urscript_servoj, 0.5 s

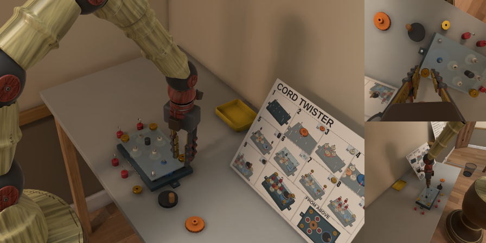R joints -16 17 37 94 0 32 166, 544 146 69, 0 0 -100, -49 87 0, 32. Torso joints 247. Base. Camera 42 -740 1034, 38 67 -64, 87 -50 -1
servoj([-0.2745, 0.2901, 0.6386, 1.6378, 0.0061, 0.5655, 2.8945])
rq_move(193)
set_torso([0.247])
set_base([0.000, 0.000, 0.0000])

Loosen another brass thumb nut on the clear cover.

servoj([-0.2750, 0.3056, 0.6105, 1.6560, 0.0063, 0.5601, 2.8930])
rq_move(255)
